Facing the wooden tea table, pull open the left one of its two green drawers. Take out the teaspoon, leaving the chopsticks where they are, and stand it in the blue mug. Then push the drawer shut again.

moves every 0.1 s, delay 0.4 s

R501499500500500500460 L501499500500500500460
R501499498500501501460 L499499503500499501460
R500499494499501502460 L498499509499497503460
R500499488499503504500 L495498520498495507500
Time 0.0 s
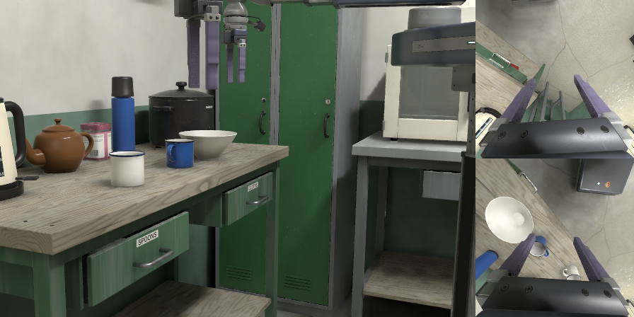C509 R497505644500600500537500407080e522442638 L486505464500600500537500407080e510442473

R500498482498505505460 L492497532498492511463
R500498478498506507462 L489496540500489514500
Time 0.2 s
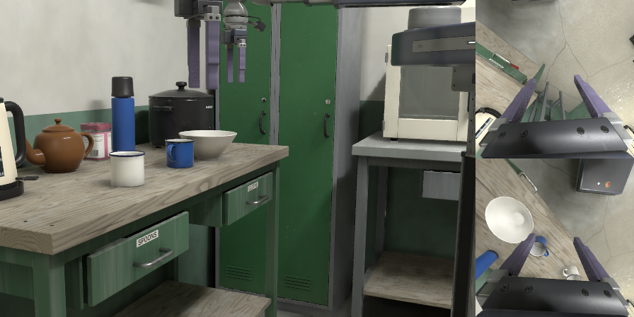C509 R497505644500600500537500407080e522442638 L486505464500600500537500407080e510442473

R500497475497506508500 L487494544502488516500
R500497474497507509500 L487492545504488517500
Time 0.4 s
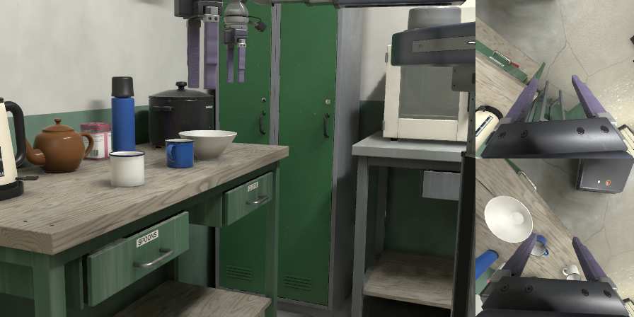C509 R497505643498600499536500407070e522442638 L486505466498600499539500408066e510442474

R500496474497507509500 L487490545505489516500
R499496474498507509500 L487489546508489515500
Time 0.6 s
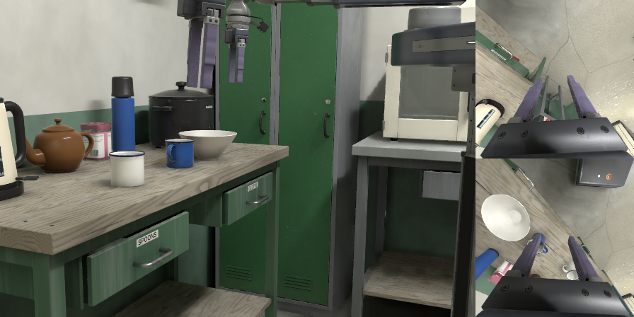C509 R497505639495600498532500405052e524442635 L484504473490599497544502410048e513442480

R499495474498507508500 L488488545510490515500
R499495474498507508500 L488486544512491514500
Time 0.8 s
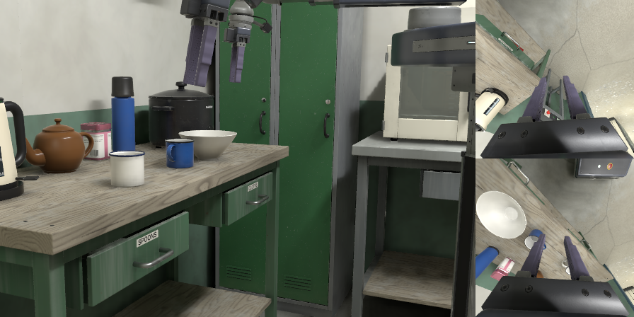C509 R497504634489599497529500404034e528442632 L481503481480598498551508414033e517442488

R500494474498507509500 L489485543514492513500
R500493475499507509500 L489484543516492512500
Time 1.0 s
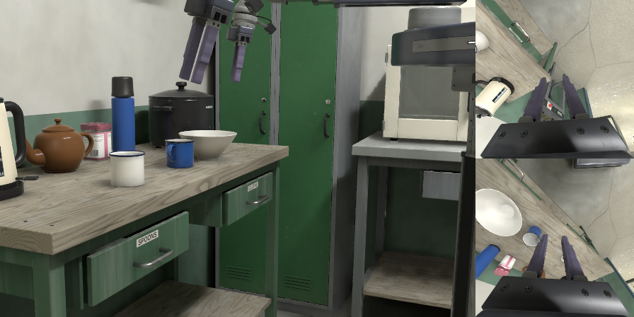C509 R497504629483598496524500403028e531442629 L478502490469595499556517419033e521442495

R500493475499507509500 L490483542517493510500
R499493475499506508500 L490483542517494509500
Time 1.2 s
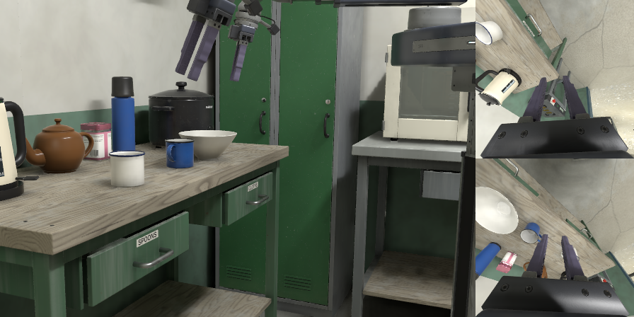C509 R497503624478597496519500402028e535442625 L476500499460592503559528424033e524442501

R500493477499506508500 L490482540518495508500
R500493481499505507500 L491481540519495507500
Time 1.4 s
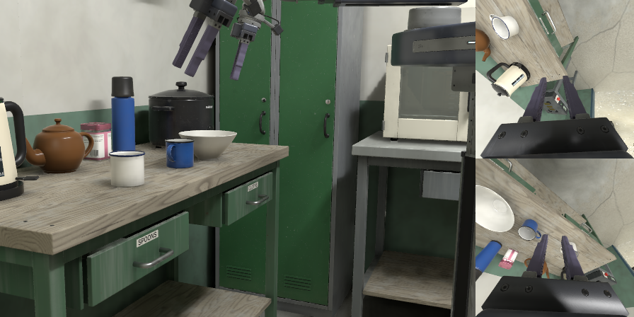C509 R497502620472596496514500401028e538442621 L473497507452587509560540431033e527442506

R500495486499504505500 L491480539520496505500
R500496491500502503500 L492480538520497504500
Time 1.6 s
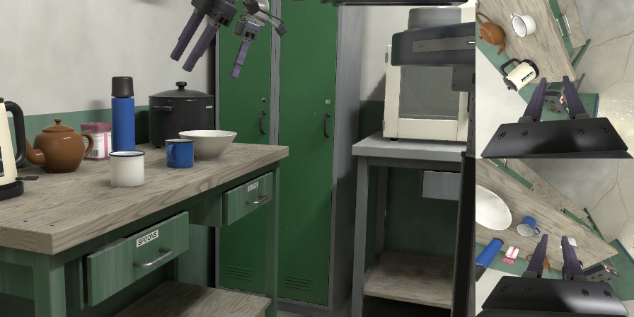C509 R496501615466594497510500400028e542442616 L471494516446583516560551439033e529442509

L492481536519498502500
L495484529516499501500
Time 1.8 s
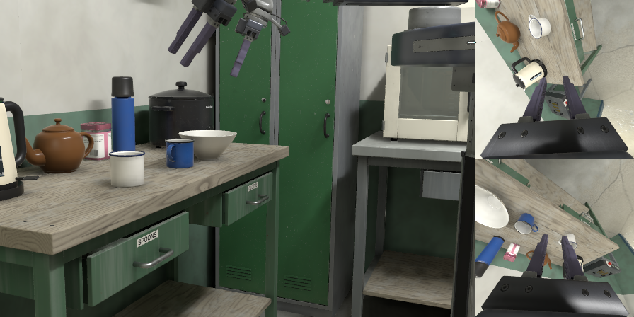C509 R496500610461592498506500400028e545442613 L469491523441577524560561448033e530442512

R500499500 L497487521512499501500
L498491511507500501500
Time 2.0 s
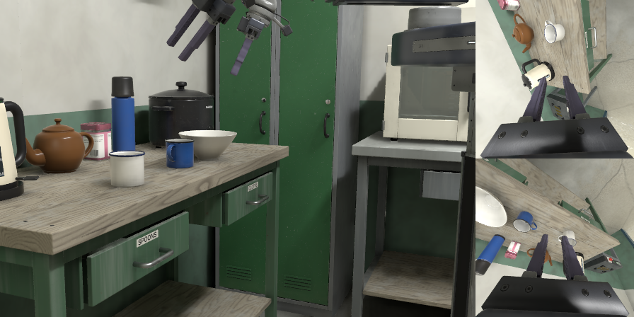C509 R496499608459591498503500400028e547442610 L468487531438572532559569458033e531442514

L499496505503500500500
L500498500
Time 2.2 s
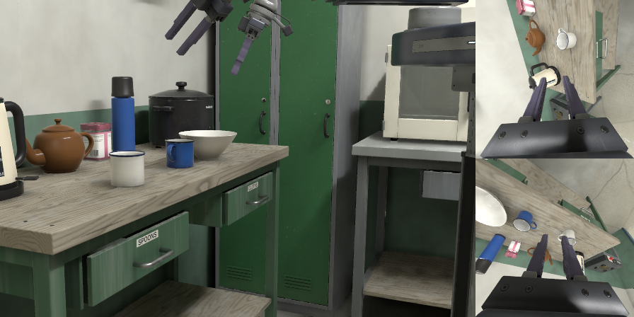C509 R496499607458591499503500400028e548442609 L466484538437567540558575468033e531442516

hold
hold
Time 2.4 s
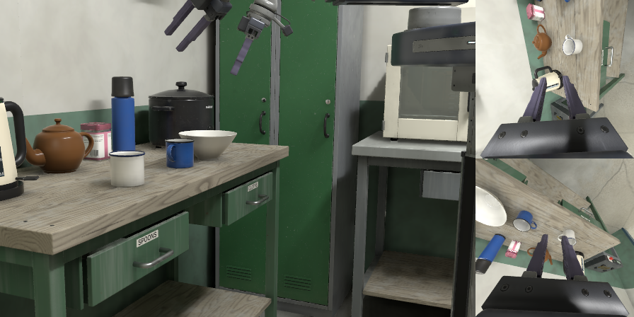C509 R496499608458591499503500400028e548442609 L465482542436563544558577474033e530442517

hold
L501499500500500500500
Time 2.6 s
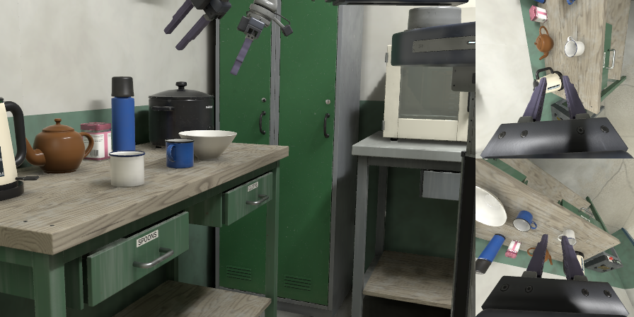C509 R496499608458591499503500400028e548442609 L465481542436563545558577475033e530442517

hold
R501499499
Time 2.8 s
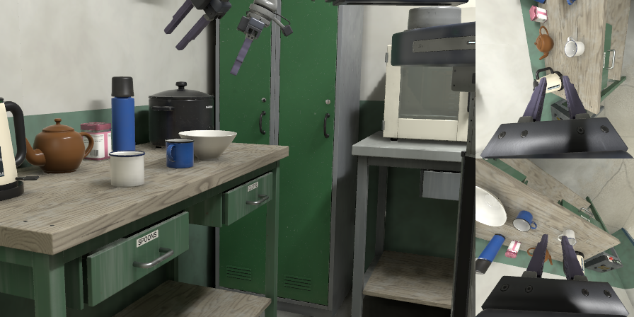C509 R496499608458591499503500400028e548442609 L465481542436563545558577475033e530442517

hold
hold
L500499499
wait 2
R501501500 L501501500
R501505500e500506500 L501505500e500506500
R500510500e500511500 L501510500e500511500
R500514500e500515500 L500514500e500515500
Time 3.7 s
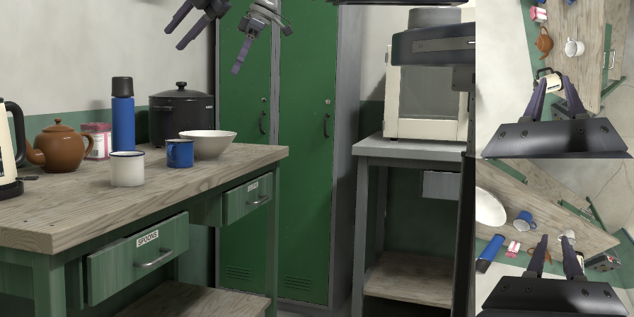C509 R496499607458591499503500400028e548442609 L465481542436563545558577475033e530442517

R500518500e500519500 L500518499e500519500
R501522500e500522500 L500522499e499522500
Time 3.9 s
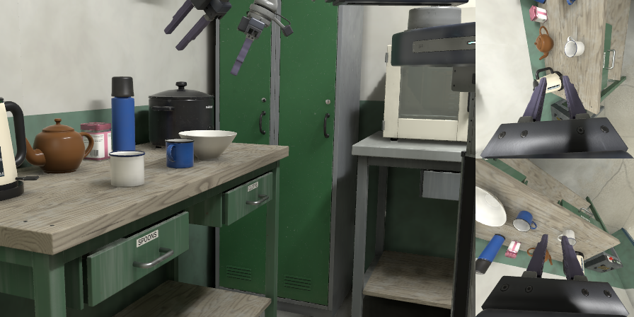C509 R496499607458591499503500400028e548442609 L465482542436563545558577475033e530442517

R501525499e499524500 L501526499e499524500
R500529499e497525500 L501529500e498525501
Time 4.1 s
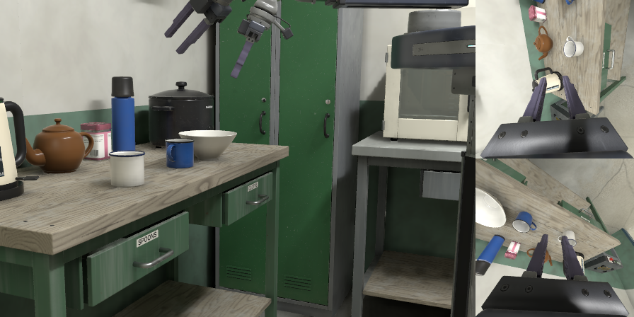C509 R496502607458591499503500400028e548444609 L465484542436563545558577475033e530444517

R500531499e495525500 L500531500e497525502
R500530500e496525500 L500530500e497525501
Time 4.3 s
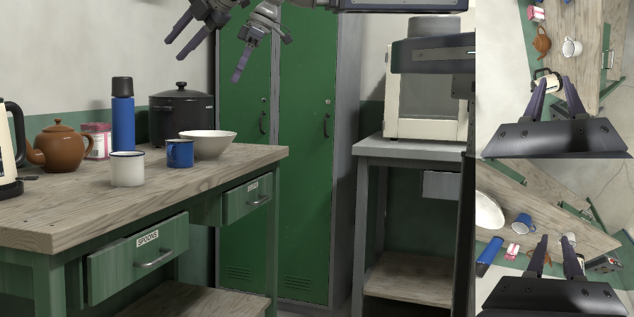C509 R496505608458591499503500400028e548447609 L465488542436563545558577475033e530447517

R501528500e500525500 L500527500e499525500
R501529500e500525500 L501527500e500525500
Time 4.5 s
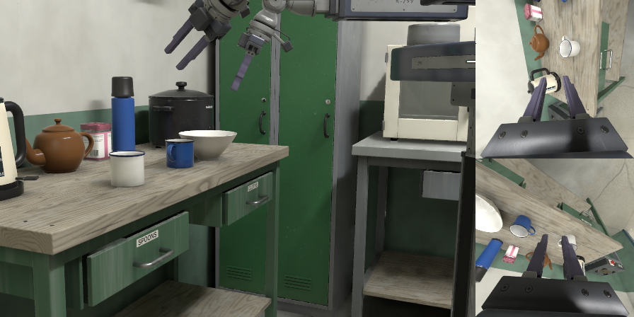C509 R496510607458591499503500400028e548452609 L465493542437563545558577475033e530452517

R501529500e500525500 L501527499e500525500
R500528500e499525500 L501527499e500525500
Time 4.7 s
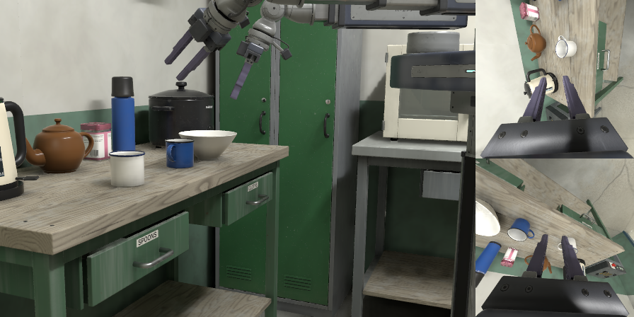C509 R496516607459591499503500400028e547457609 L465499542437564544559576474033e529457517

R500528500e500525500 L501527499e500525500
R501528499e500525500 L500526500e500525500
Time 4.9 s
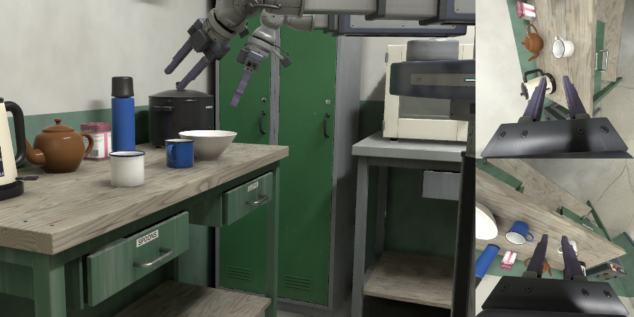C509 R496521607459591499503500400028e547462609 L465504542437564544559576474033e529462517

R501528499e500525500 L500527500e499525500
R501529499e499525500 L500527500e499525500
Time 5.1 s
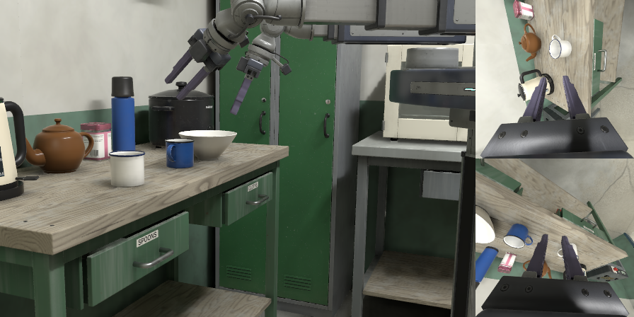C509 R496526608460591499503500400028e547467609 L465509542437564544559576474033e529467517

R500529500e499525500 L501527500e499525500
R500529500e499525500 L501527500e500525500
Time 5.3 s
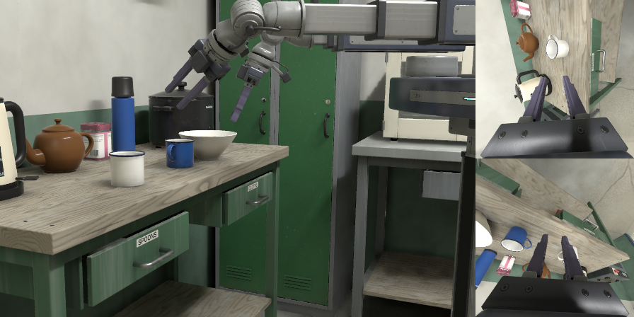C509 R496531608459591499503500400028e547472609 L465514542437564544559576474033e529472517

R500529500e499525500 L501527499e499525500
R501529500e500525500 L500528499e499525500
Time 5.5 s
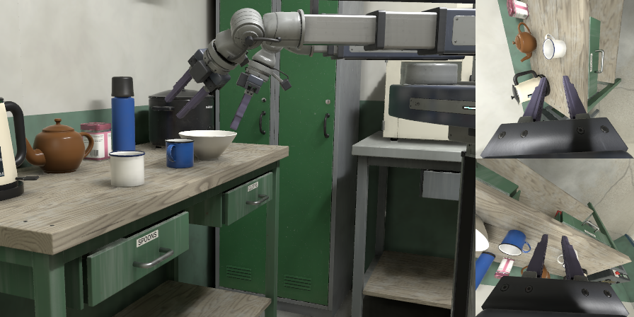C509 R496536607459591499503500400028e547477609 L465519542437564544559576474033e529477517

R501529500e500525500 L500527499e499525500
R501528500e500525500 L500527500e499525500
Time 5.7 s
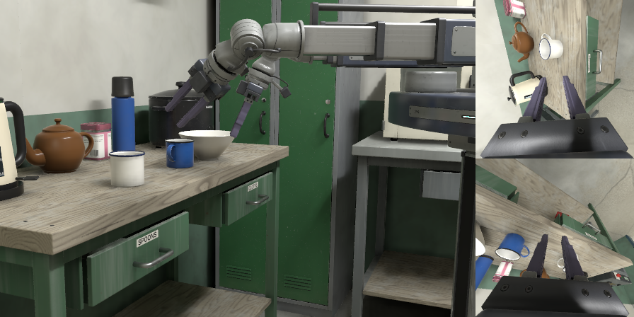C509 R496541607459591499503500400028e547482609 L465524542437564544559576474033e529482517

R500528499e500525500 L501526500e500525500
R500528499e500525500 L501527500e500525500
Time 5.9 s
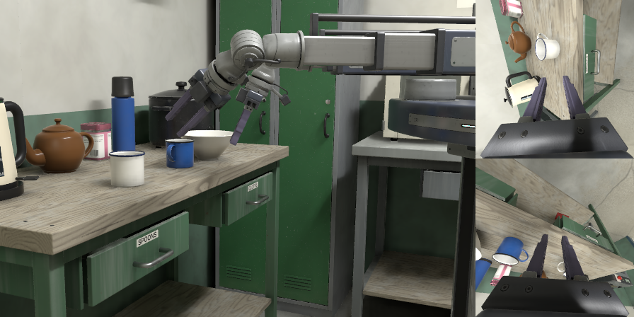C509 R496546607460591499503500400028e547487609 L465529542437564544559576474033e529487517

R500529499e499525500 L501527500e499525500
R500529500e499525500 L500527500e499525500
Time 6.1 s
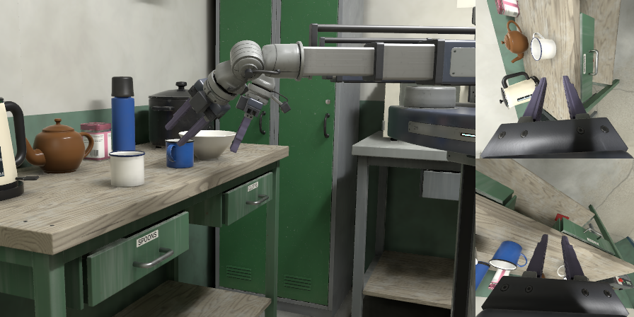C509 R496551608460591499503500400028e547492609 L465534542437564544559576474033e529492517

R501529500e499525500 L500528500e499525500
R501529500e500525500 L500527499e499525500
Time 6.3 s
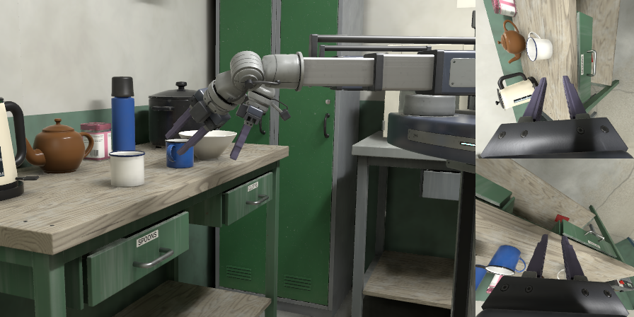C509 R496556607459591499503500400028e547497609 L465539542437564544559576474033e529497517

R501529500e500525500 L501527499e499525500
R500529500e499525500 L501527499e500525500
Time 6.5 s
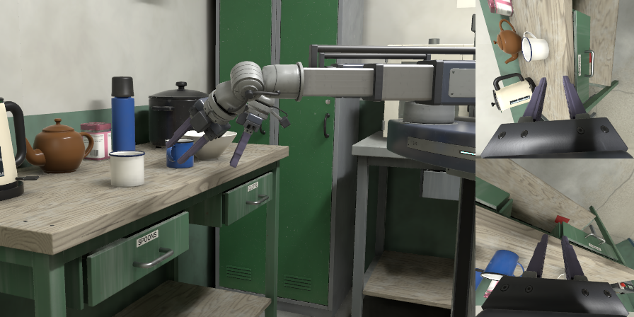C509 R496561607459591499503500400028e547502609 L465544542437564544559576474033e529502517

R500527500e500525500 L500526500e500525500
R500524500e503525500 L500522500e501525499
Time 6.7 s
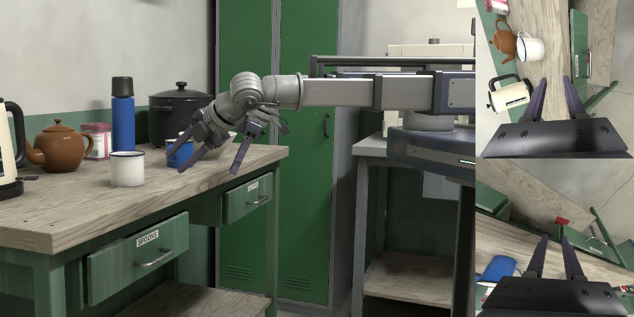C509 R496566607459591499503500400028e547507609 L465549542437564544559576474033e529507517

R501519500e504522500 L500517500e502522499
R501513499e503516500 L501512500e501516499
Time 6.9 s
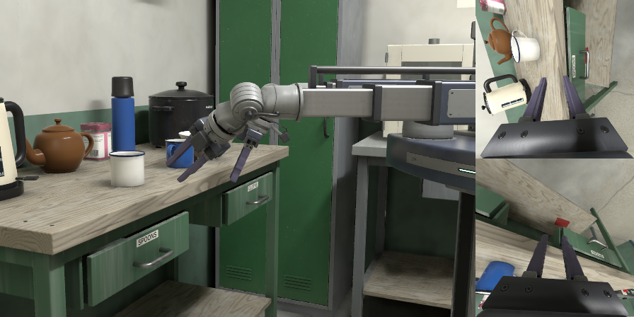C509 R496571607459591499503500400028e547512609 L465554542437564544559576474033e529512517

R500507499e501508500 L501507500e500508499
hold
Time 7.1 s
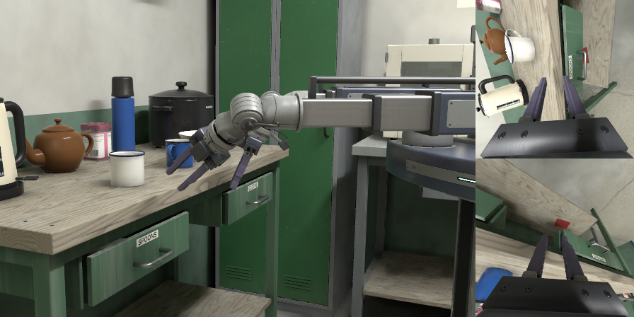C509 R496576608459591499503500400028e547517609 L465559542437564544559576474033e529517517

hold
hold
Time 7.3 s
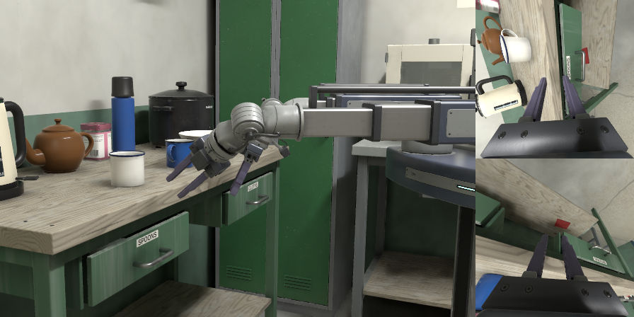C509 R496580608458591499503500400028e548522609 L465562542436563545558577475033e530522517

hold
R500503500e501504500 L500503500e499504500
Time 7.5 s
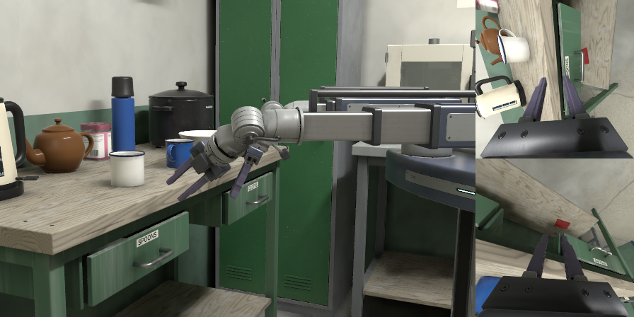C509 R496581607458591499503500400028e548524609 L465563542436562545558577475033e530524517

R500509500e501510500 L500509500e499510500
R501517500e501518500 L500517500e499518500
R501523500e499522500 L500523499e499522500
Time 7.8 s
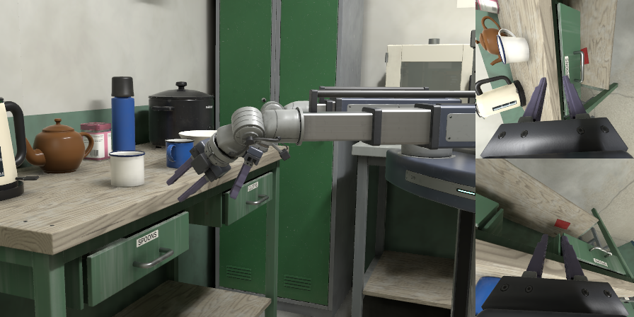C509 R496581607458591499503500400028e548524609 L465563542436563545558577475033e530524517

R500529500e497525500 L500529499e498525501
R500530500e496525500 L500531499e497525501
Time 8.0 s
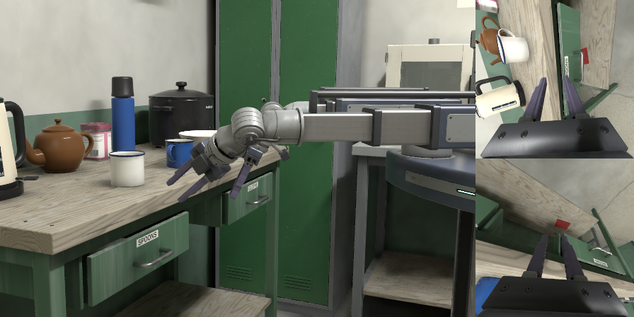C509 R496582607458591499503500400028e548524609 L465564542436563545558577475033e530524517

R500530500e497525500 L500529500e498525501
R501530500e499525500 L501528500e499525501
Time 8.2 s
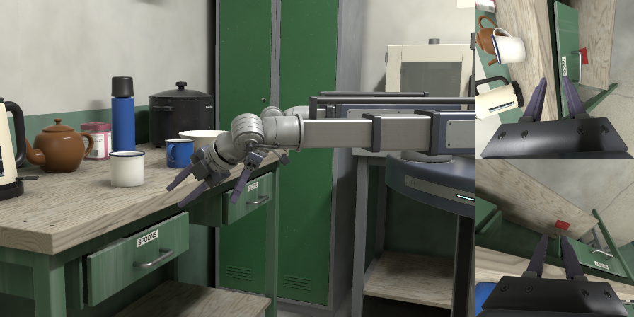C509 R496585607458591499503500400028e548527609 L465568542436563545558577475033e530527517

R501528499e500525500 L501527500e500525500
R500528499e500525500 L501526500e500525500
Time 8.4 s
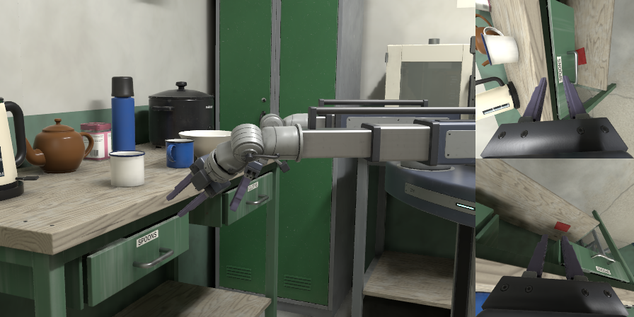C509 R496591607459591499503500400028e547532609 L465573542437563545559577474033e530532517

R500529500e499525500 L500527500e499525500
R500529500e499525500 L500527500e499525500
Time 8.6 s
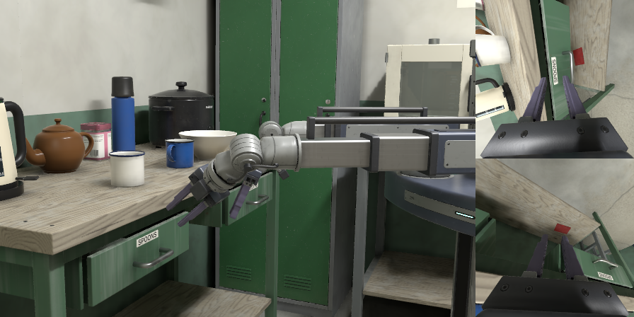C509 R496596608459591499503500400028e547537609 L465579542437564544559576474033e529537517

R501529500e500525500 L500527500e499525500
R501526499e502525500 L501525500e500525499
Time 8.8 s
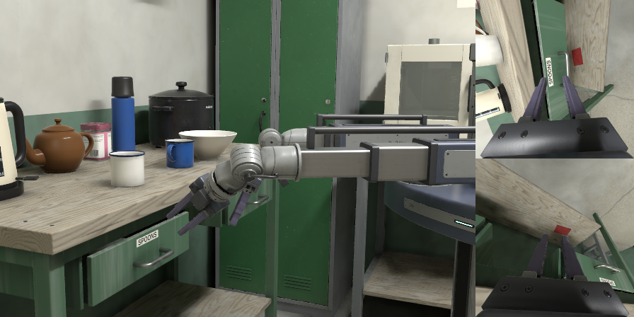C509 R496601607459591499503500400028e547542609 L465584542437564544559576474033e529542517

R500522500e505525500 L501520499e502525498
R500514500e504517500 L500513499e502517498
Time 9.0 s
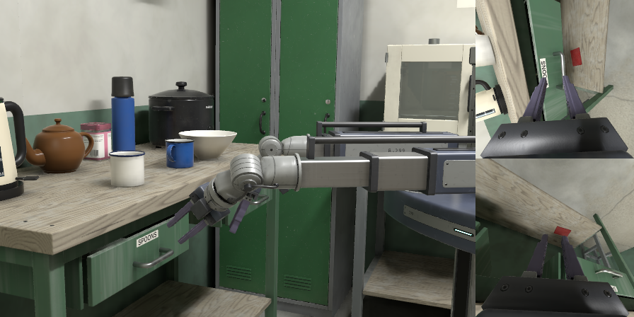C509 R496606607459591499503500400028e547547609 L465589542437564544559576474033e529547517

hold
hold
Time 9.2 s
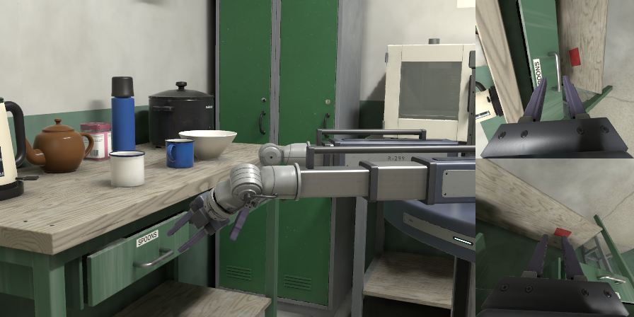C509 R496611607459591499503500400028e547552609 L465594542437564544559576474033e529552517

hold
hold
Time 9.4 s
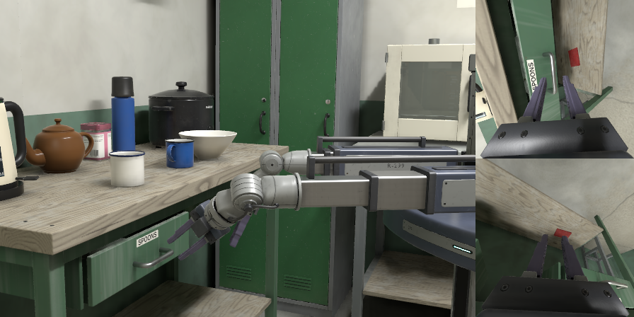C509 R496615607458591499503500400028e547557609 L465598542436563545558577475033e530557517

L495502503499500499500
L489505506498500497500
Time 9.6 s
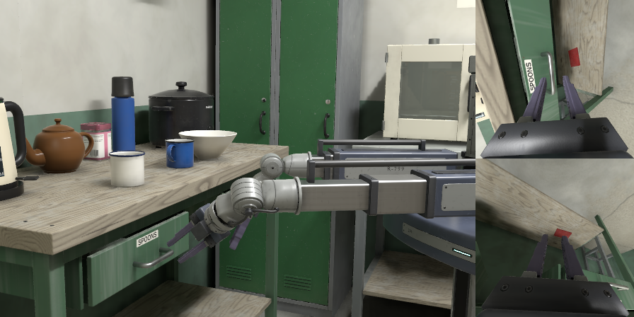C509 R496616607458591499503500400028e548559609 L465599542436563545558577475033e530559517

L482510509497499494500
L479514511496499492500
L481515511495499492500
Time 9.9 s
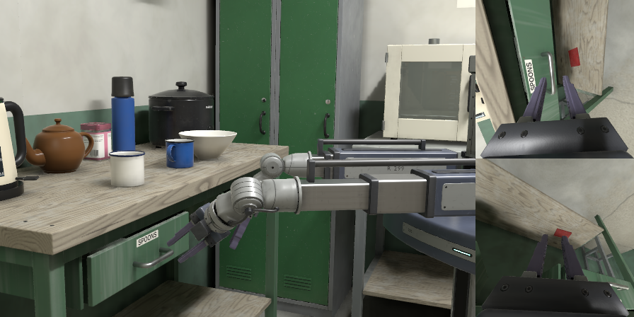C509 R496616607458591499503500400028e548559609 L465598542436563545558577475033e530559517

L486513508496499493500
L492509505497499494500
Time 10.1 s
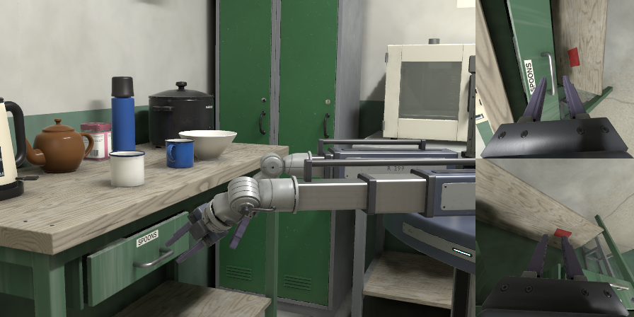C509 R496616607458591499503500400028e548559609 L463599543437564544559576474033e527559518

L496506503498499496500
hold
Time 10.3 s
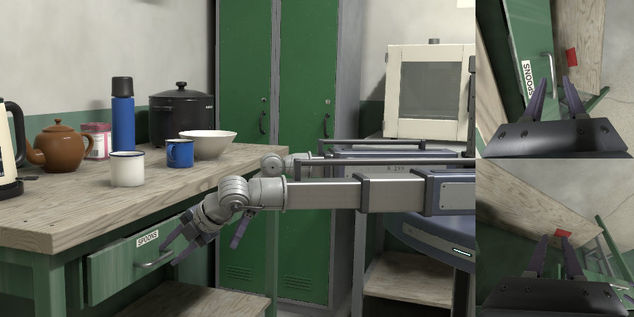C509 R496616607458591499503500400028e548559609 L459602545440568542564572473033e521559521

L500500500
hold
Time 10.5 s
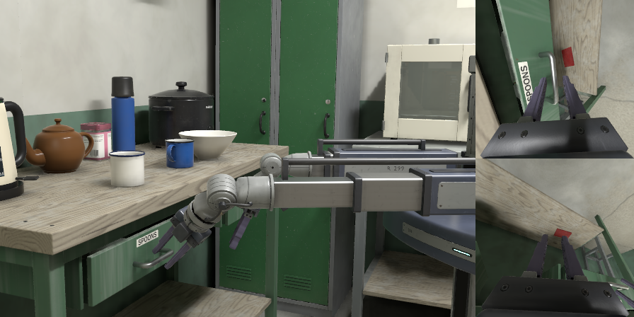C509 R496616607458591499503500400028e548559609 L456605547444573540567568471033e516559524

L500499499500500500467
hold
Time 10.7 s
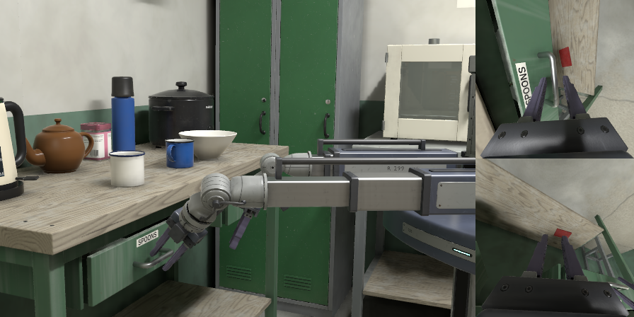C509 R496616607458591499503500400028e548559609 L455606548446575538570565470033e514559525

hold
L500499500
hold
